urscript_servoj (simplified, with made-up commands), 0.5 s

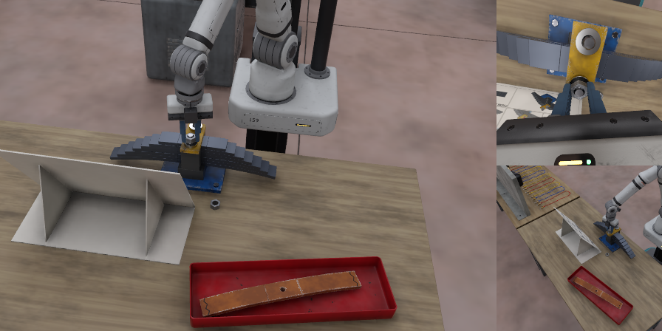R joints 26 15 118 0 47 -41, 448 -193 159, -1 0 -100, -25 97 0, 24. Torso joints 480. Base. Camera 1531 17 1059, -74 -4 -67, -10 99 6
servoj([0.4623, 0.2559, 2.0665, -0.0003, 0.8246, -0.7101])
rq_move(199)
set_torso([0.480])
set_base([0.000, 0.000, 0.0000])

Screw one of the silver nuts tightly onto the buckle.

servoj([0.4573, 0.2555, 2.0654, -0.0117, 0.8262, 0.4592])
rq_move(255)
